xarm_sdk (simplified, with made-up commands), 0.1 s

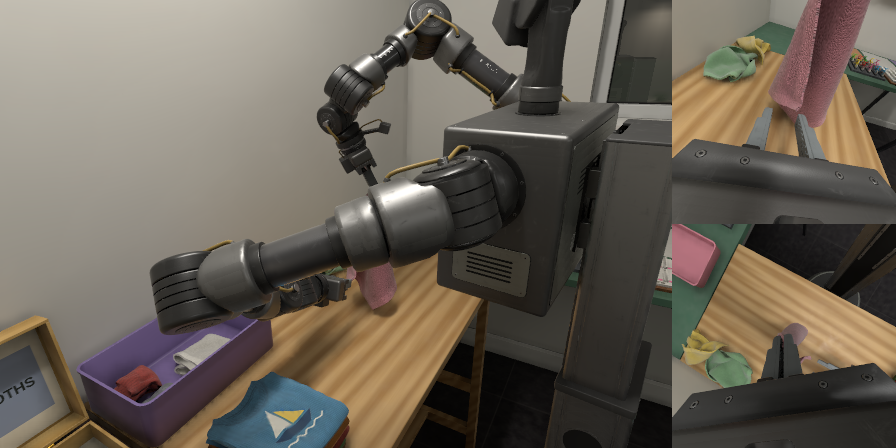R 425 -77 332, -29 -32 -90, -74 67 0, 3. L 450 48 126, 20 -91 -37, -98 -21 0, 33. Base. Camera -161 784 662, 59 -71 -37, -78 -63 -4
right.set_servo_cartesian([424.6, -77.3, 332.3, 179.9, -25.3, -131.8])
right.set_gripper_position(21)
left.set_servo_cartesian([449.6, 48.3, 126.1, -179.9, -68.1, -77.8])
left.set_gripper_position(256)
base.move(0.0, 0.0, 0.0)

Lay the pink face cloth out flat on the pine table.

right.set_servo_cartesian([423.0, -77.4, 327.2, 179.9, -25.3, -134.6])
right.set_gripper_position(33)
left.set_servo_cartesian([451.9, 48.4, 125.9, -179.9, -68.0, -79.9])
